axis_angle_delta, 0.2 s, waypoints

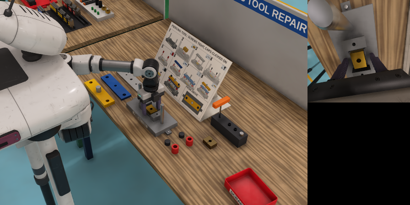R 642 128 43, 0 0 -100, 100 0 0, 64. Base. Camera -26 -871 1140, 42 62 -66, 82 -57 -1

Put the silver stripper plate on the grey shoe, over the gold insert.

position: 0.0 0.0 0.0; gripper: 7.8
